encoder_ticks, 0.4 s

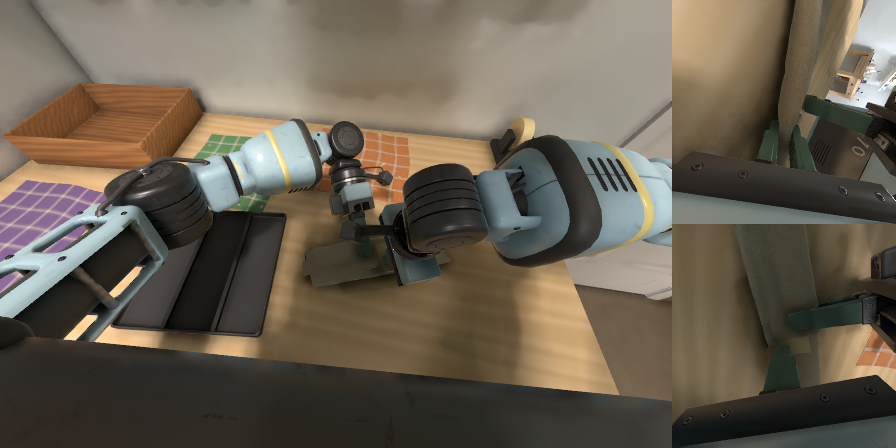R joints 118 31 -92 128 72 -87 -9, 411 -75 38, 22 6 -97, 93 28 23, 0. L joints 104 6 -85 60 128 -101 -14, 436 -27 22, -79 -28 -55, -52 -19 83, 15. Torso joints 341. Base. Head 5 55. Camera 208 6 431, 57 5 -82, 9 -100 0
3387,2396,998,3503,2864,1059,1948,0,3235,2119,1083,2728,3502,902,1885,15,341,0,0,2048,2105,2674

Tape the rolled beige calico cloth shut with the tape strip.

3386,2389,1002,3484,2904,1051,1932,0,3235,2119,1083,2728,3503,901,1885,11,341,0,0,2048,2105,2674
